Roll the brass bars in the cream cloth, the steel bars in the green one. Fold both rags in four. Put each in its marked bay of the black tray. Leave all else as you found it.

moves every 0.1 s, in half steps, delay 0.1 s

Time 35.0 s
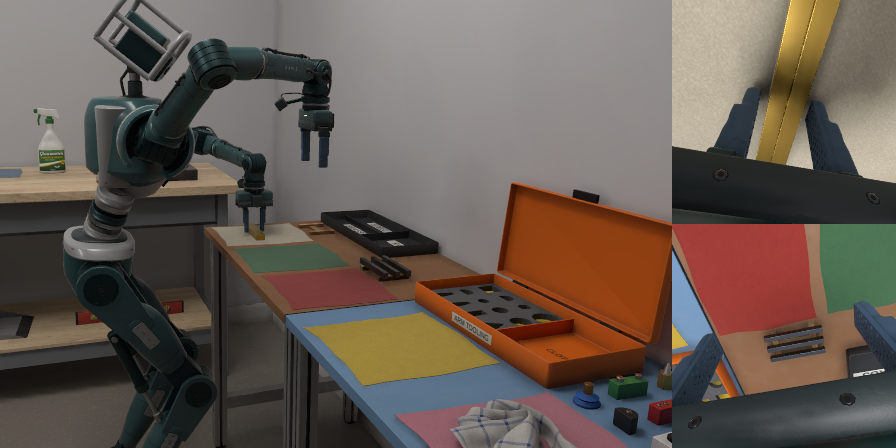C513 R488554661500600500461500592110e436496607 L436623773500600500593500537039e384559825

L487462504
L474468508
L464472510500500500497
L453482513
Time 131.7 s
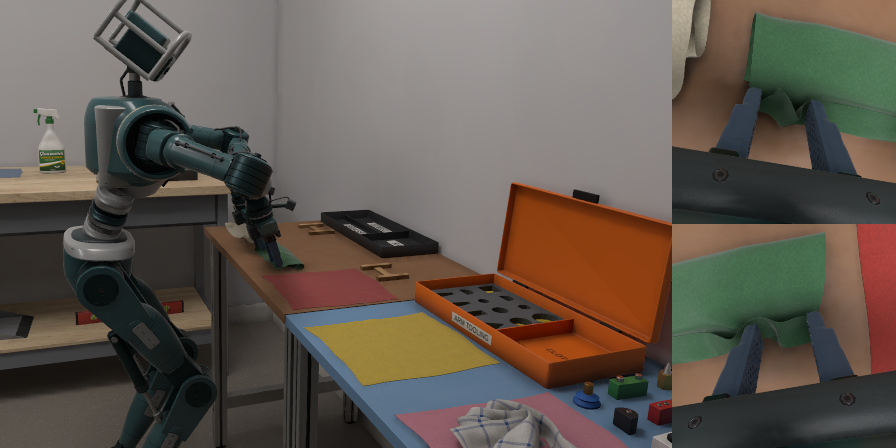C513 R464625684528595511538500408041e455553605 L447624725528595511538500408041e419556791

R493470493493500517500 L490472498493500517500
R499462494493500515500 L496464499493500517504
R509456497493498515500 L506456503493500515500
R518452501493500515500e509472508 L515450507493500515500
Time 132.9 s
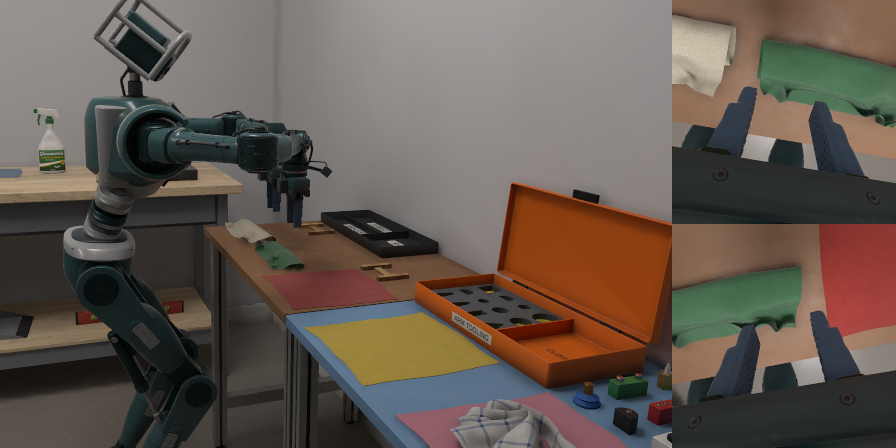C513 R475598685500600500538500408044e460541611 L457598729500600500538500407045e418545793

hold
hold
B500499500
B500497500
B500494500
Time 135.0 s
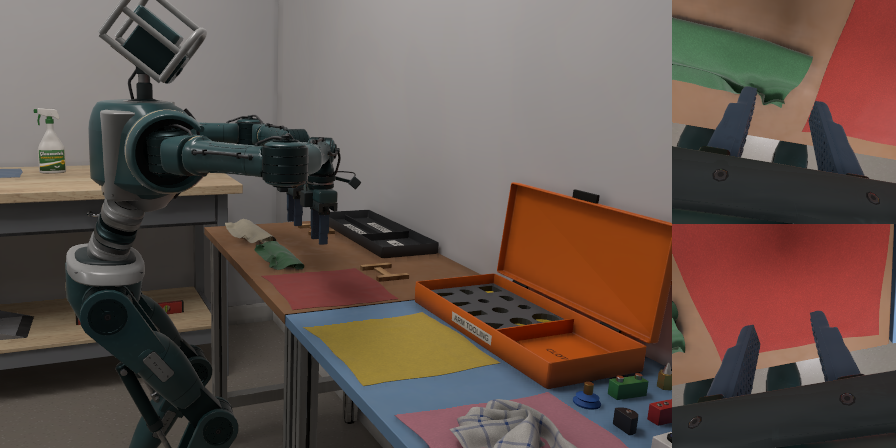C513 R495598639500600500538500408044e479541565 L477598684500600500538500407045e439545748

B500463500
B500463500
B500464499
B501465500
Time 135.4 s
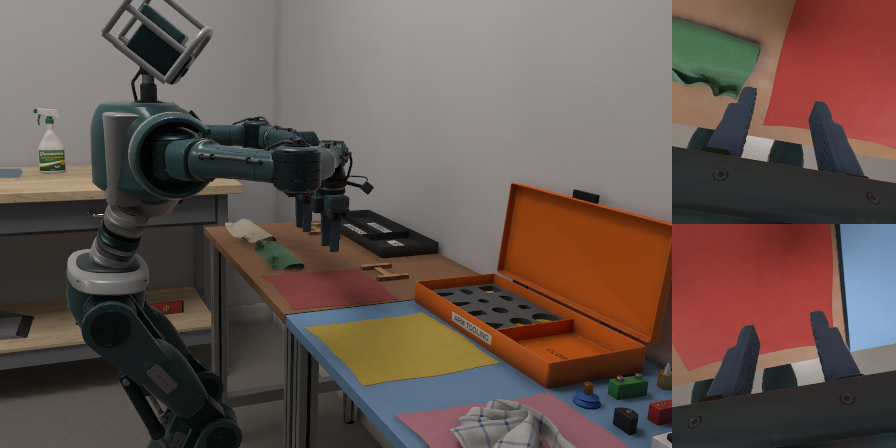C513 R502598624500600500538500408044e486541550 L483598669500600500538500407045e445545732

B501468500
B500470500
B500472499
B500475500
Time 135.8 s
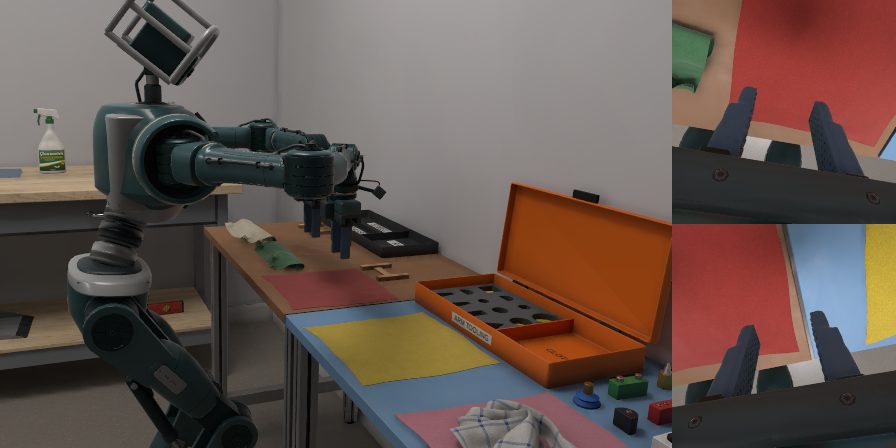C513 R507598611500600500538500407044e491541537 L489598656500600500537500407045e451545720

B500477500
B500480500
R500500500 B501483500
B501486500
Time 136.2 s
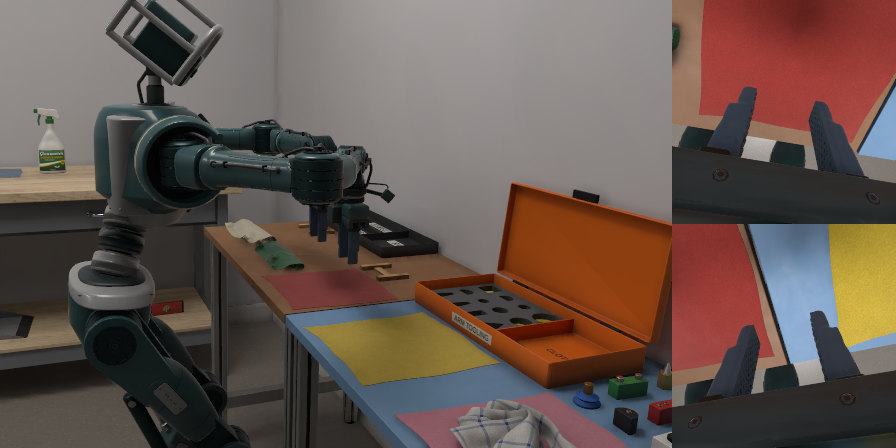C513 R511598603500600500538500408044e495541529 L492598647500600500537500407045e455545711

B500489500
B500493500
hold
hold
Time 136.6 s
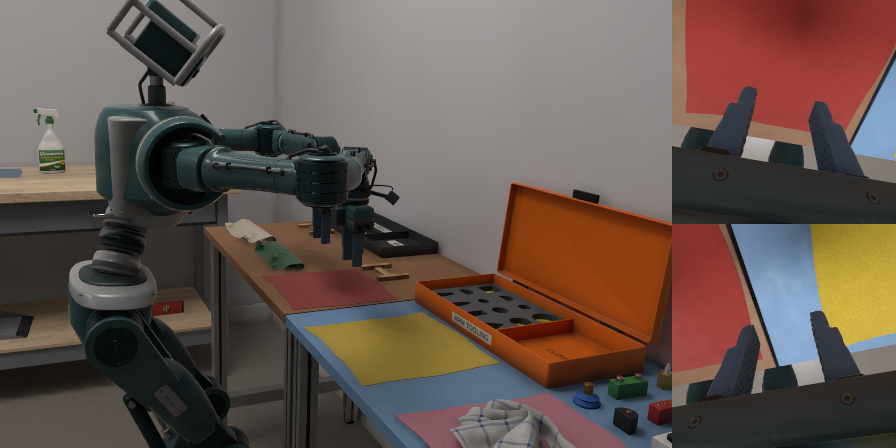C513 R512598599500600500538500407044e497541526 L494598644500600500537500407045e456545708

hold
hold
hold
R515504533 L515504533
R529508568 L529508568
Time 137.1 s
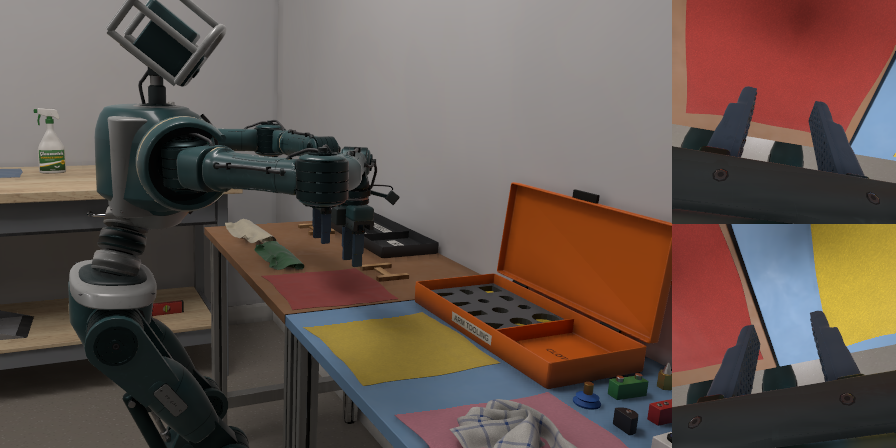C513 R513599600500600500538500407044e498541529 L494598645500600500537500407045e455545710

R535510581 L535512581500498500500
R534510575 L534512576500498500500
R534514564502500500500 L534512566
R535518560 L535516560
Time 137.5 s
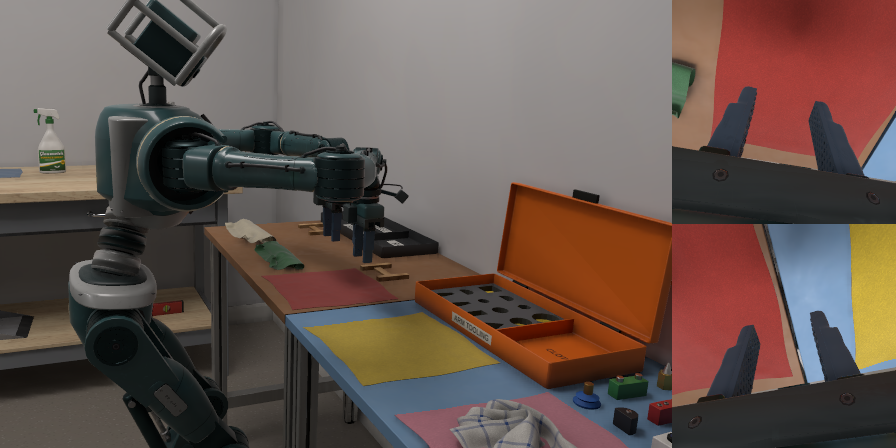C513 R520601617500600499538499408044e505543545 L501601662500600500538500408045e451547717

R536522554 L534522554
R535524548e511508555 L532524550
R535524544e508508550 L535524548
R534522540e506506548 L533522546
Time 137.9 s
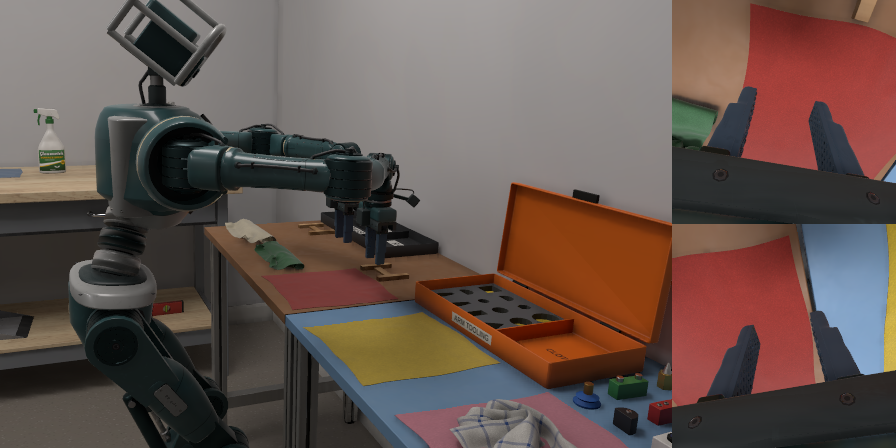C513 R528606629500600500538500408044e508545558 L509606674500600500538500408045e450549719

R520514526e503508531 L518514527
Re501500508
L500498498
R500500498
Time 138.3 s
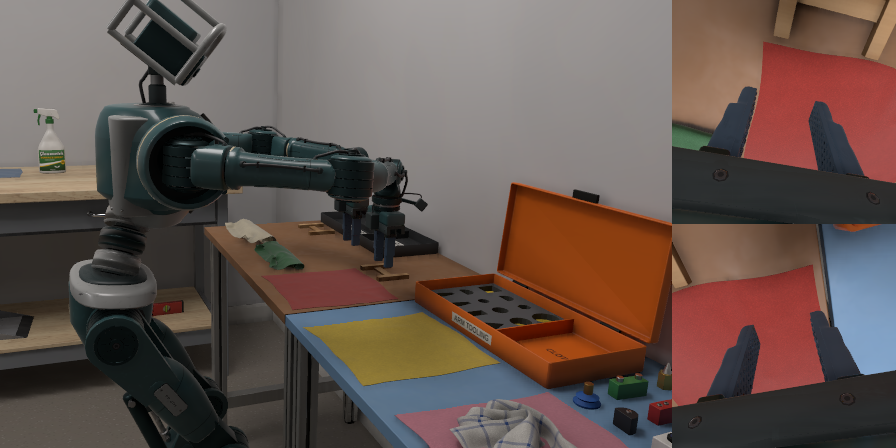C513 R532608633500600500538500408044e509546562 L512609679500600500538500408045e449550719

R502504500 L502502500
R510520502 L510520502
R518540503500498500500 L519538505
R524550504 L523546508
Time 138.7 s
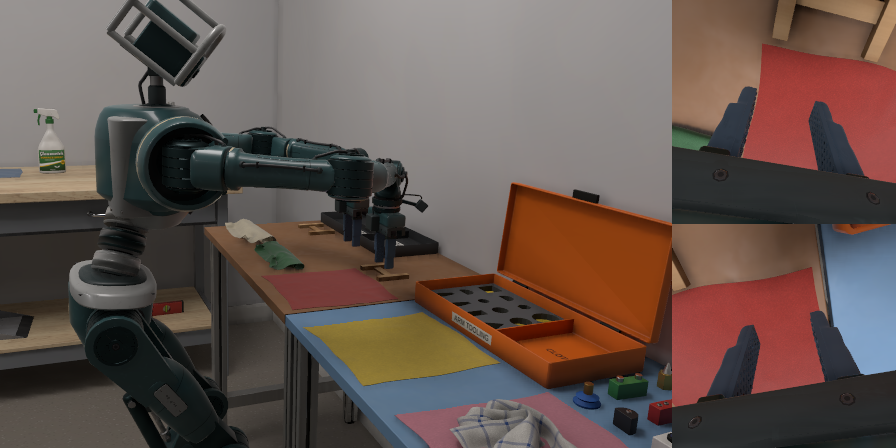C513 R533611634500600500538500408044e509548563 L514611679500600500538500408045e450552717

R522546504 L521546507
R514540502 L514540502e504516487
R506536501 L506536501e501512492
R502532500 L502534500e499512496
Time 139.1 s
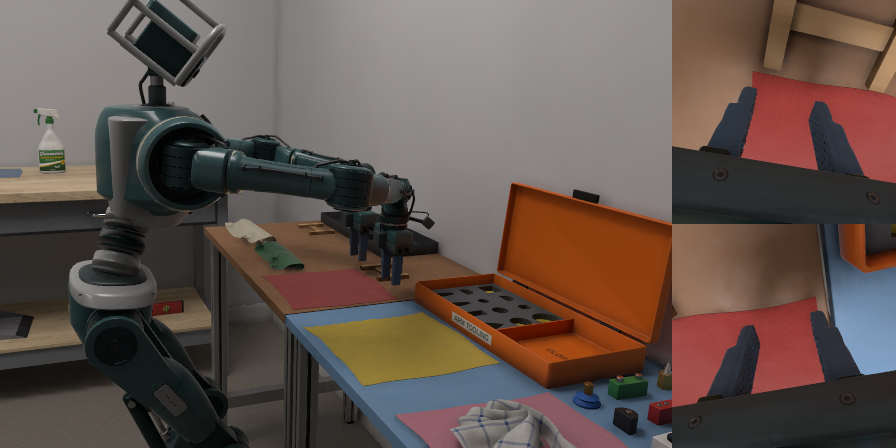C513 R537621634500600500539500408044e508553566 L518621681500600500538500408045e452556713

R500528498 L500528500
R500516500 L500518500
hold
hold
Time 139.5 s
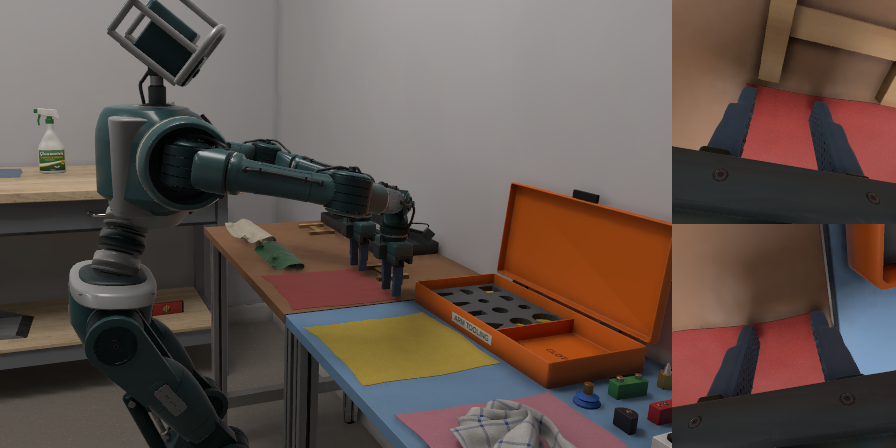C513 R537626634500600500539500408044e508555566 L518626681500600500538500408045e452558713

hold
R500502500 L500500500
R500506500 L500504500
R500508500 L500508500
R500510500 L500510500
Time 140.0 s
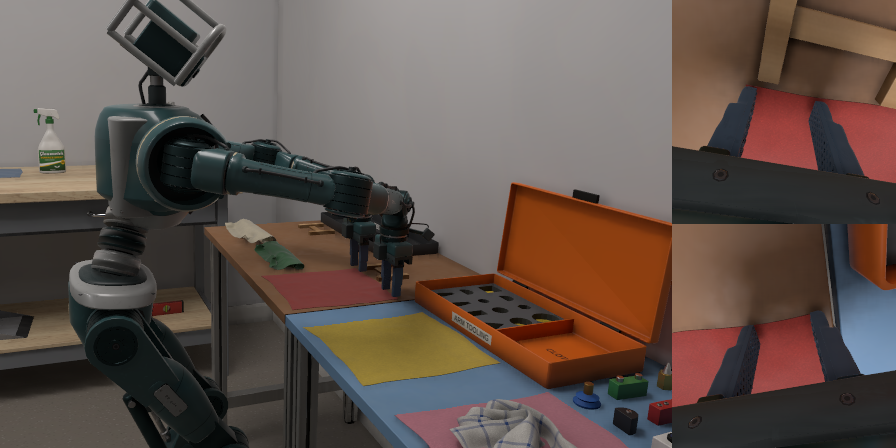C513 R537626634500600500539500408044e508555567 L518626681500600500538500408045e452558713

R500510500 L500508500
R500508500 L500508500
R500510500 L500508500
L500510500
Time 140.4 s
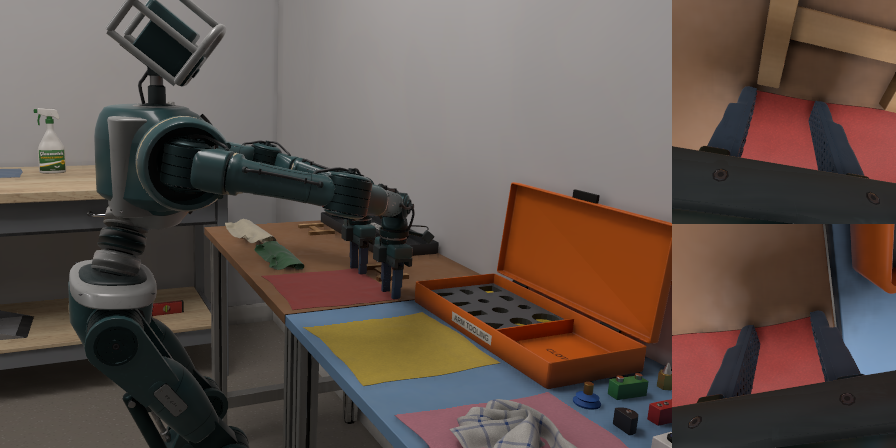C513 R537628634500600500539500408044e508556567 L518628681500600500538500408045e452559712

L500512500
hold
R500512500500500500497 L500512500500500500495
L500510498
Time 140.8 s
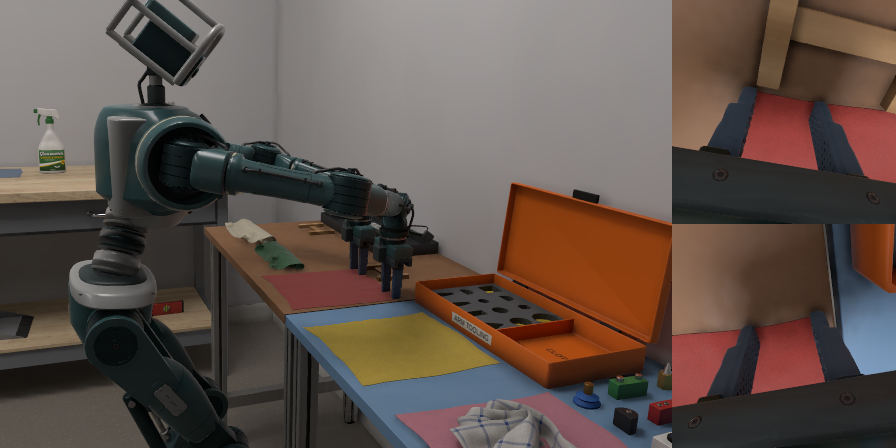C513 R537628634501600500539499408041e508556567 L518629681501600500538500408045e452560712

R498510502500500502497
L500510498500500502497
R498510502502500502496 L500510498500500502493
L500510498
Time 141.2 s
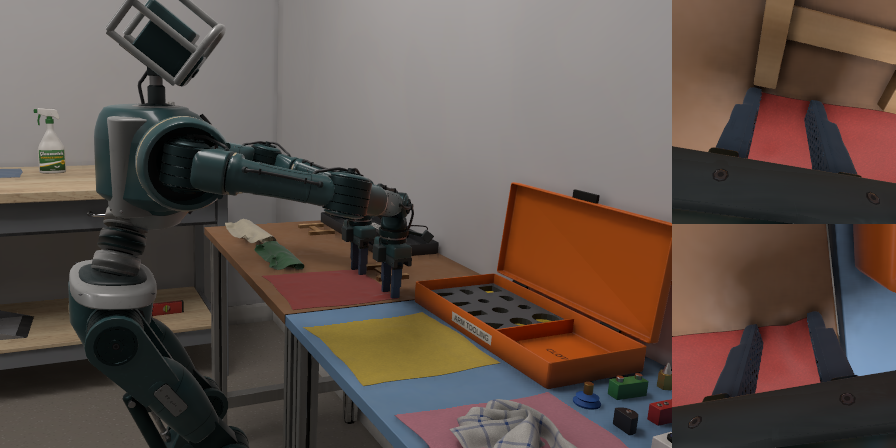C513 R537628635500600500539500408035e508556567 L518629680500600500538500408034e452560712

R500510500500500500497 L500510498500500500497
R500510502
R497510504500500500497 L500510498500498502497
hold
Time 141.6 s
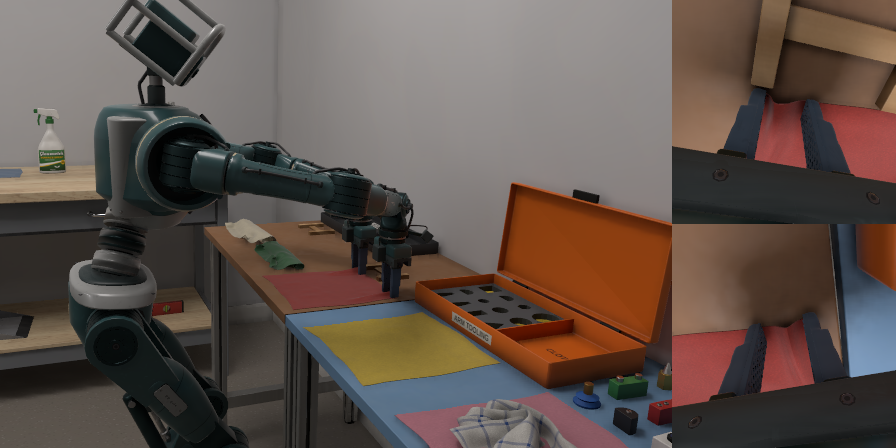C513 R537628635501600500539500408030e508556568 L518629679500600500539500408028e452560711

R498510502500500502496 L500512498500500500497
L500510498
R500510502500500502497 L500510498500500500497
hold
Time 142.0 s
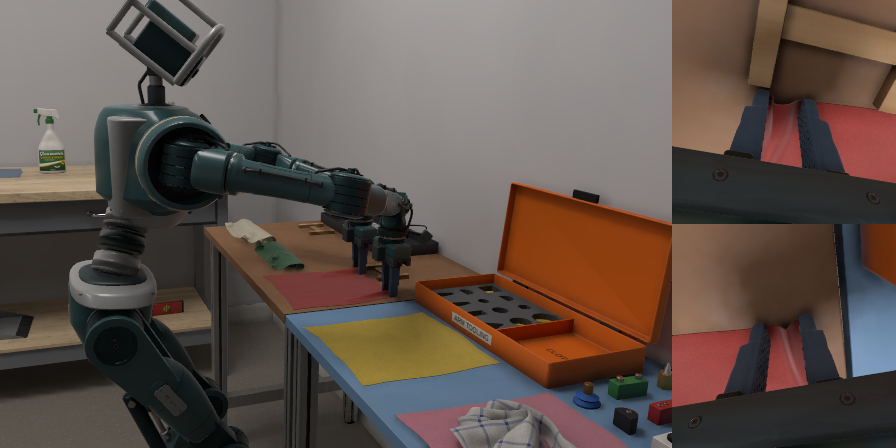C513 R536628636500600500539500408023e508556568 L519629679501600500539500408023e453560711

R498512502500500500497 L500512498500500502497
hold
R498510502500500500497 L500510498500500502497
hold
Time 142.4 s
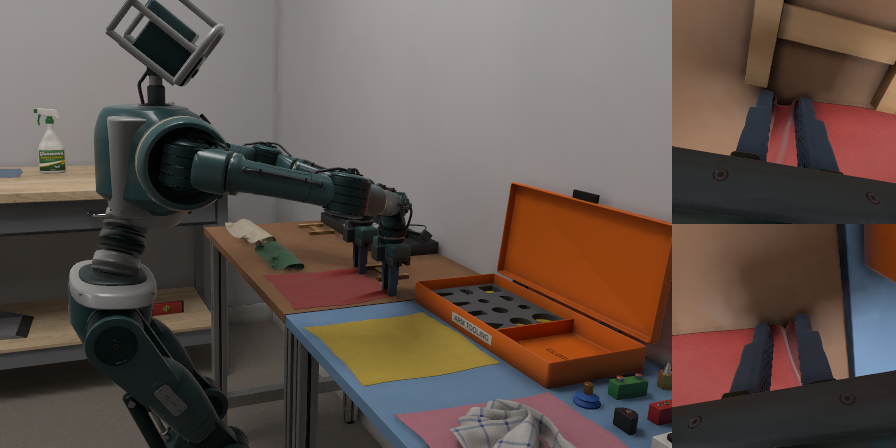C513 R536628636501600500539500408018e508556569 L519629679500600500539500408017e453560710

R500512500500500502496 L500510498500500500497
R500510502
R500510502500500500497 L498512498500500500496
hold
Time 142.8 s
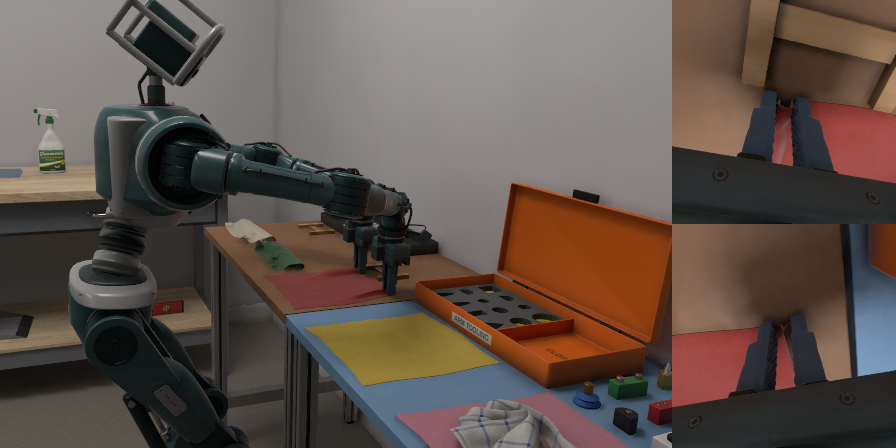C513 R536628637501600500539500408011e508556569 L519629678501600500539500408012e453560710

R498512500500500502497 L500512498500500502497
R498510502
R498510502500500500497 L500510498500500500496
L500510498500500500500
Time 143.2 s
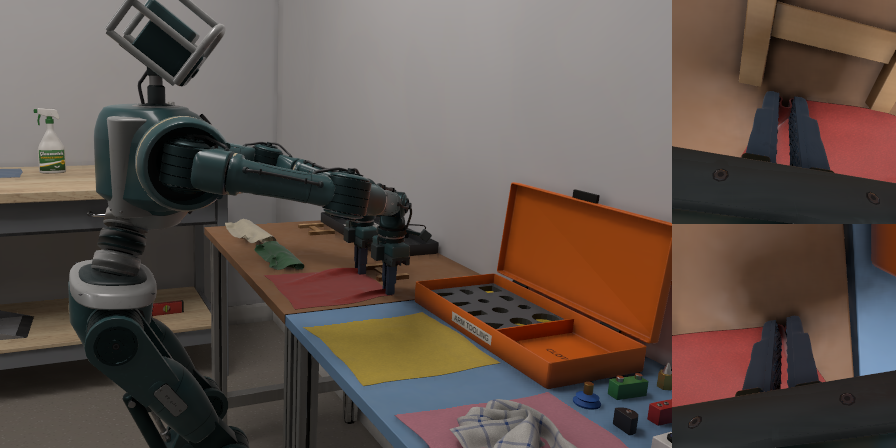C513 R536628637501600500539500408003e508556569 L519629678501600500539500408009e453560710

R498510502500500502504 L501510496
R497510504500500502500
R497512504500500500495 L501512496500500502495
hold
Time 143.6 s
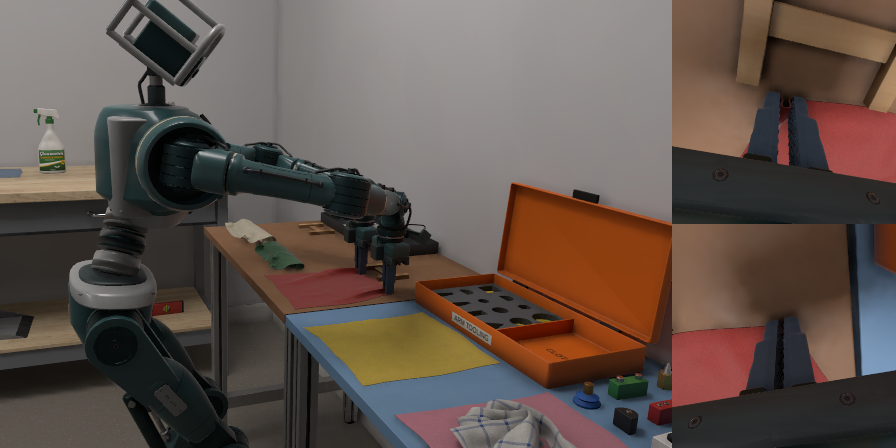C513 R536628638501600500539500408003e508556570 L519629677500600500539500408008e454560709

R498510502 L499510496
L498510498
hold
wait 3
R494498501500500502500 L494496499
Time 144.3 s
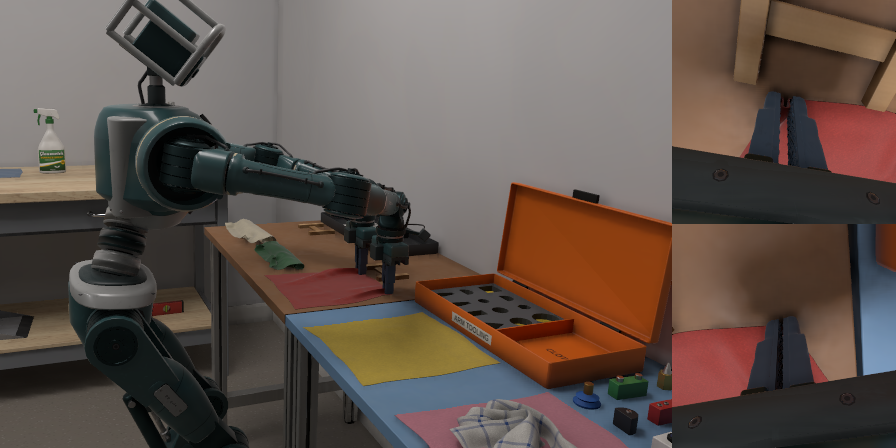C513 R536628638501600500539500408002e508556570 L519629677500600500539500408008e454560709

R488484500 L488482496
R488472498 L488470496
R487468496 L487464496
R479464493500500502500 L479462494
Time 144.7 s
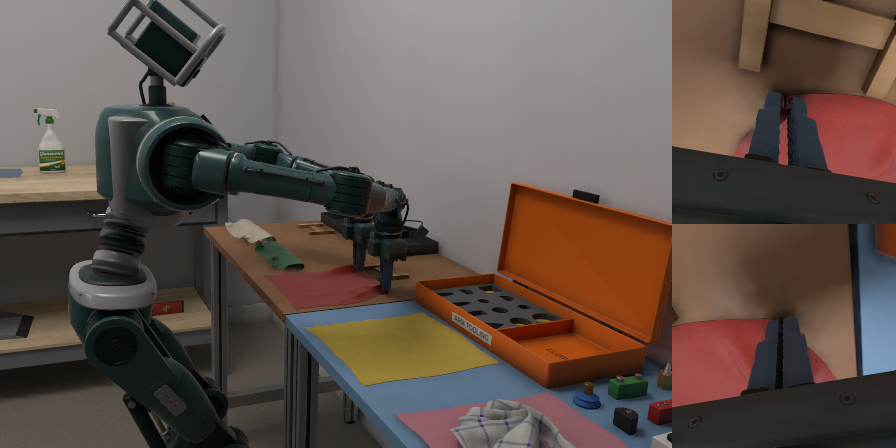C513 R533624638500600500539500408002e508554567 L517624676500600500539500408008e453557712

R473458490 L471458489
R470454487 L468454487
R466456484 L466456486500500500500
R462462484502500498500 L462464486500500498500
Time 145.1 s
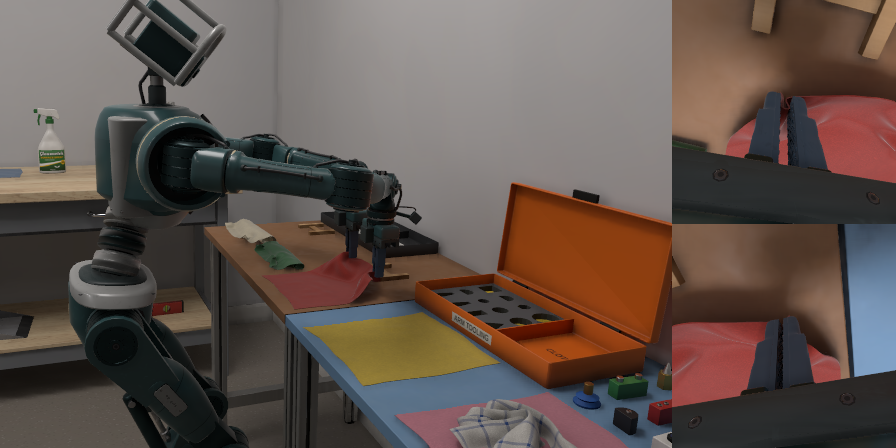C513 R527614635500600500539500408002e508549562 L511614674500600500539500408008e450553717

R458470483503500496500e497478467 L458470483501500496500e486478524
R454474482503500494500 L455476480503500494500e484482524
R453478480503500492500 L455480480503500492500
R453480480503500492500 L453480480503500492500
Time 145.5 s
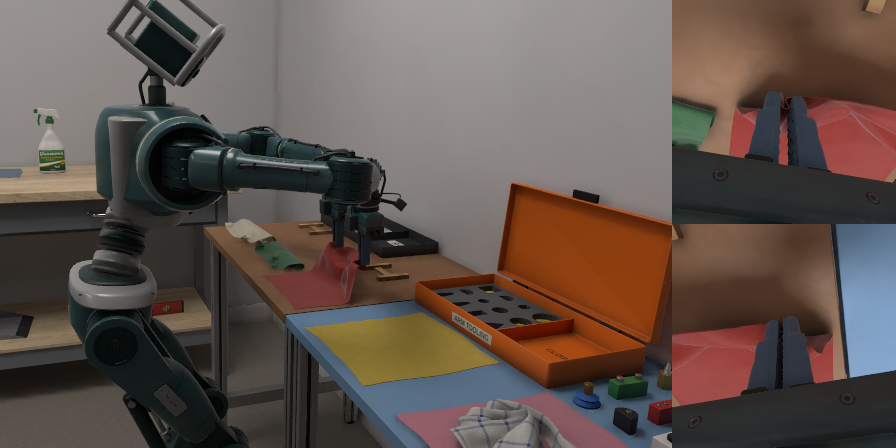C513 R518607631504600502539501408002e508545554 L501608670505600502539500408008e446550723

R453482480504500490500 L452482482504500490500
R453492480504500488500 L452492482506500489500
R453504480504500487500 L453504480506500487500
R453510480507500485500 L455510480507500483500
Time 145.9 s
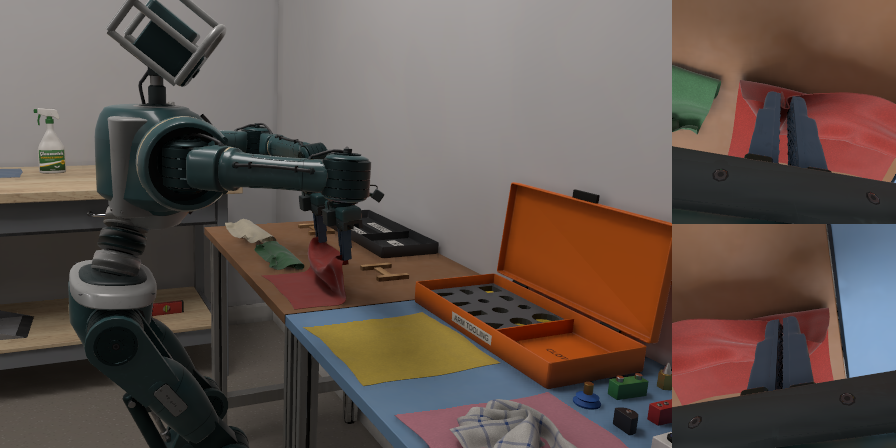C513 R507605627513599506539500408002e506545548 L491605665513599506539500408008e444549726

R452512482507500483500 L453514480507500483500
R452516482507500483500 L453518480507500485500
R456522483507500485500 L459522481507500485500
R459528481507500485500 L460528483507500485500
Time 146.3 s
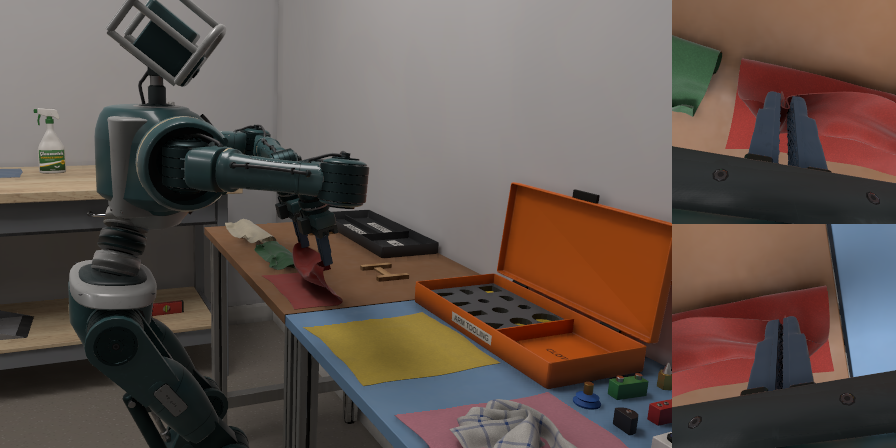C513 R497608623526596511539500408002e505547545 L480608661526596511539500408008e444551726

R460532483507500485500 L460534483507500485500
R464534484505500485500 L464534486507500485500
R468534487504500487500 L468532487506500487500
R475532490504500490500 L475532490504500488500
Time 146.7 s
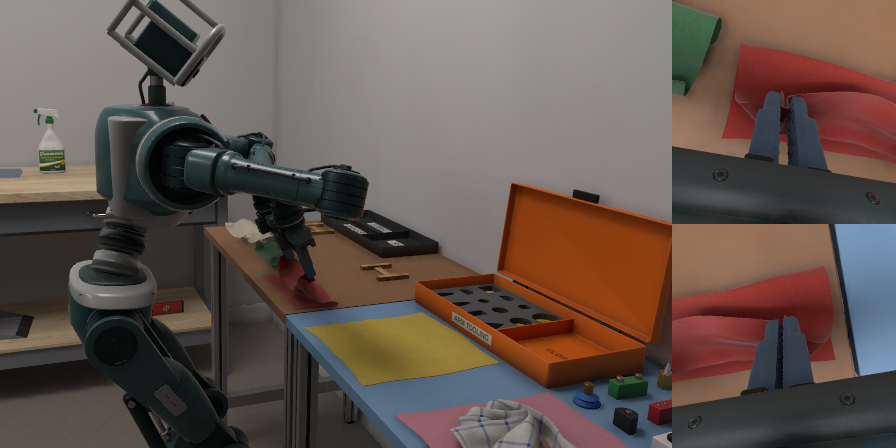C513 R489614619536592515539500408002e505552545 L473614658536592515539500408008e445555723

R483530493503500494500 L485530493503500492500
R487528494503500494500 L489530494503500494500
R487526496503500494500e499520508 L489528494503500496500
R492516497e498508510 L492516497
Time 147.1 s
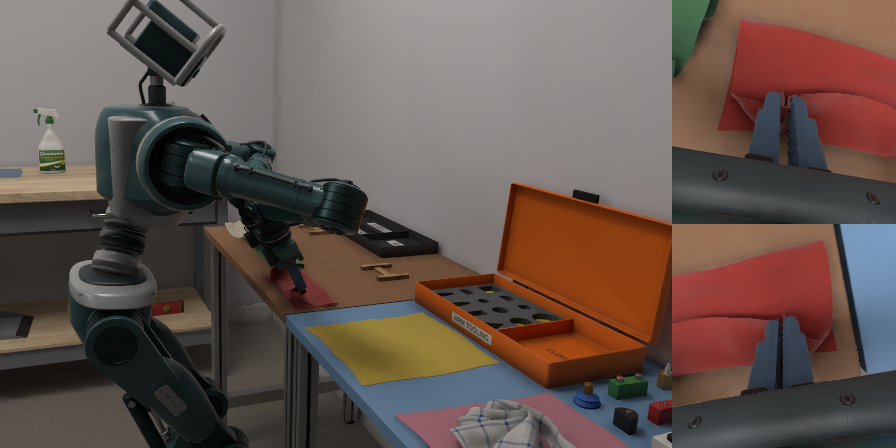C513 R484621617542589518539500408002e504559547 L468622656542589518539500408008e447561719

R498506500 L496506499
hold
L500500500500500498500
hold
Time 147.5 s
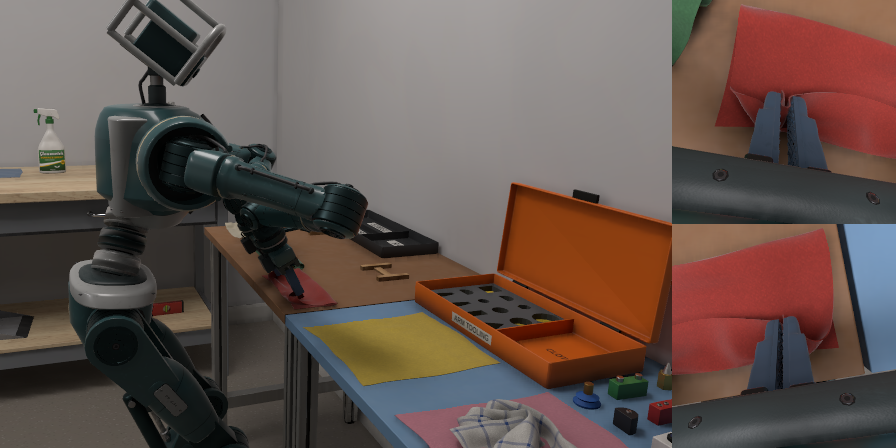C513 R484623617543589518539501408002e504559548 L468623656543589518539500408008e447562719

hold
hold
R502500500 L502500500
R504500501 L506500503 B498500500
R508500503 L508500503 B496500500
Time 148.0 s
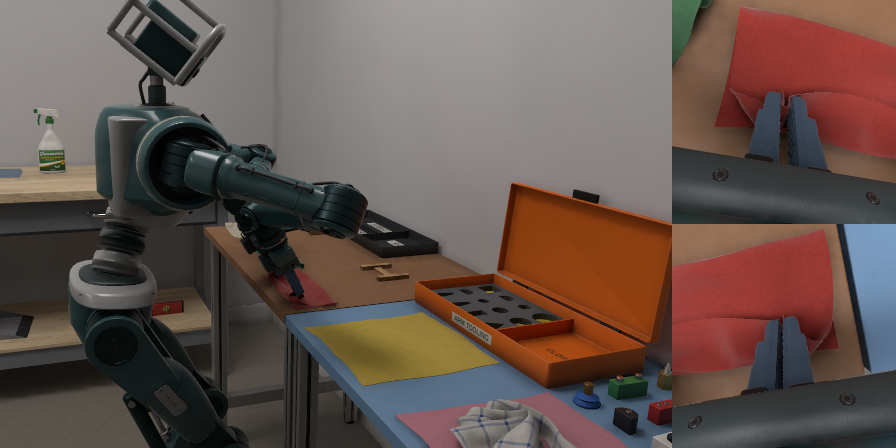C513 R484623617542589518539500408002e504559547 L468623656543588518539500408008e446562719

R510500504 L508498503 B495500500
R510500504 L512498504 B494500500
R513500506 L513500506 B493500500
R515500507 L515500507 B492500500
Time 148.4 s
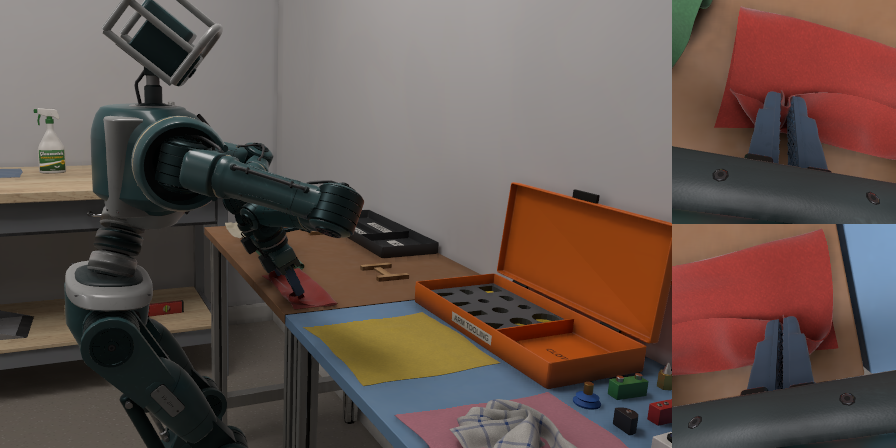C513 R484623617542589518539500408002e502558546 L468623656543588518539500408008e444561719

R517500507 L517500507 B491500500
R519500509 L519500507 B490500500
R521500509 L521500509 B488500500
R523500510 L523500510 B487500500
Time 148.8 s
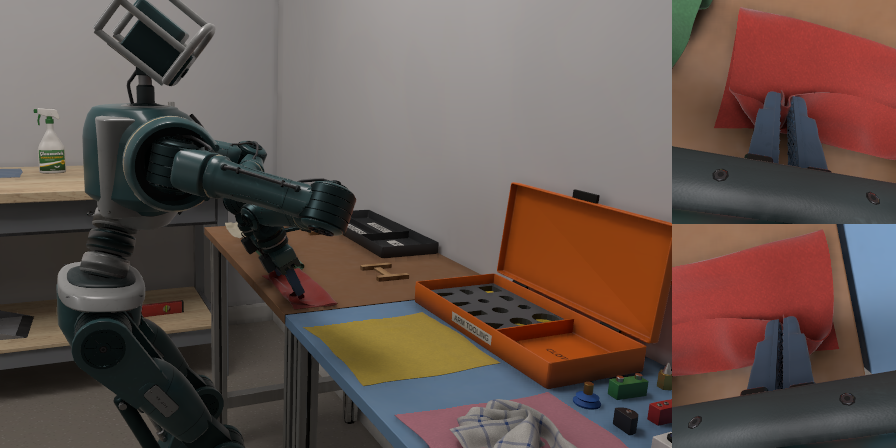C513 R484623617542589518539500408002e498557544 L468623656543588518539500408008e439559718

R523500510 L525500510 B487500500
R527500510 L527500510 B486500500
R529500511 L527500510 B485500500
R529498511 L526498512 B485500500
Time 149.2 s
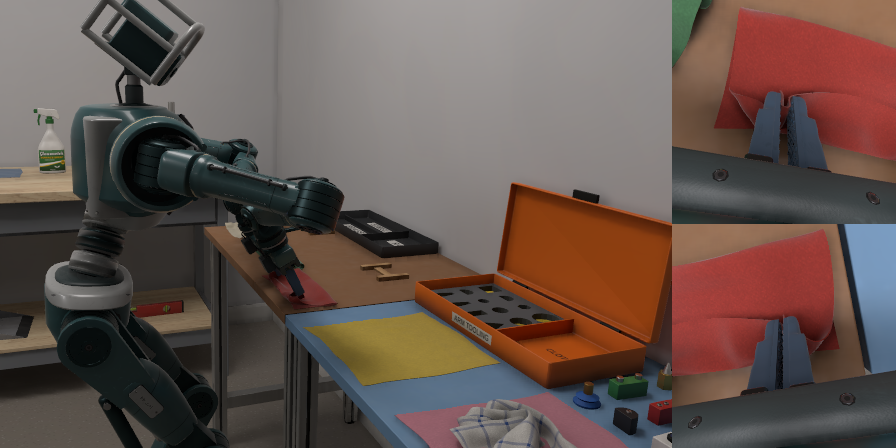C513 R484623617542589518539500408002e492556541 L468623656543588518539500408008e432558717

R528500513 L528500513 B485500500
R530500513 L530500513 B484500500
R528500513 L531498511 B484500500
R530500513 L530500513 B484500500
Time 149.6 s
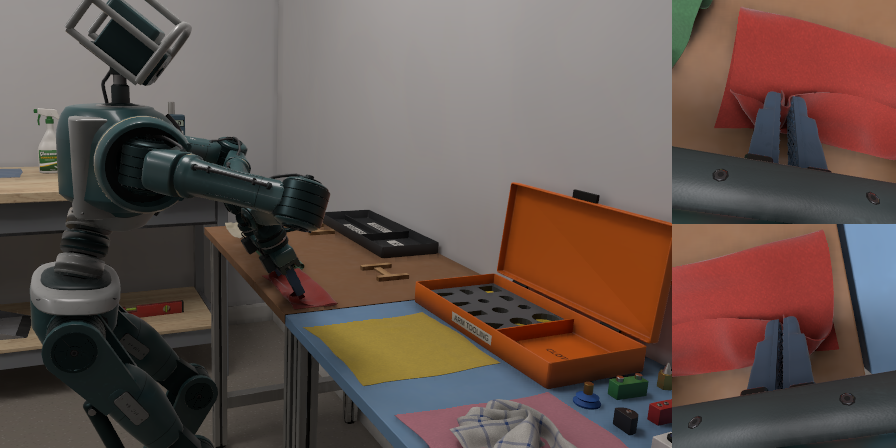C513 R484623617542589518539500408002e486554539 L468623656543588518539500408008e425557715

R530500513 L530500513 B484500500
R530500513 L530500513 B483500500
R530500513 L531500511 B483500500
R529500511 L528500513 B484500500
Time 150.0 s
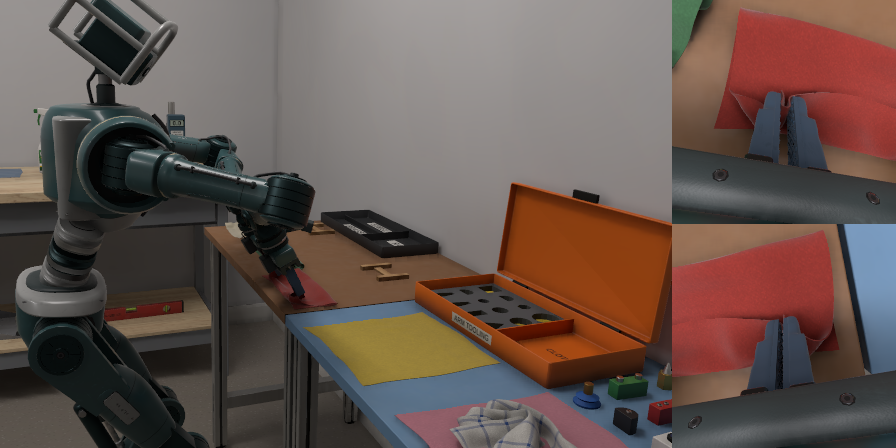C513 R484623617542589518539500408002e480554537 L468623656543588518539500408008e418556713

R529500511 L529500511 B485500500
R526500512 L527498510 B486500500
R527500510 L527498510 B486500501
R525498510500500498500 L525500510 B486500501
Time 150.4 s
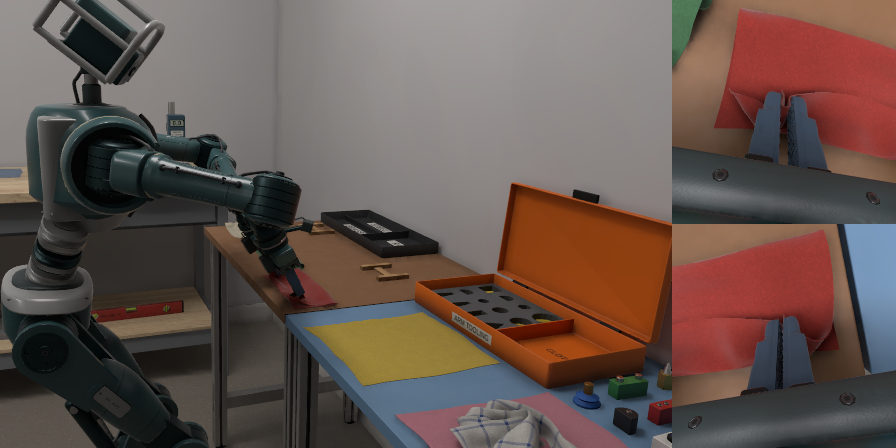C513 R484623617542589518539500408002e474553536 L468623656543588518539500408008e412555710

R523498510 L523500510 B487500500
R523500510 L523500510 B488500499
R521500509 L521500509 B489500500
R519500509 L519500507 B490500500
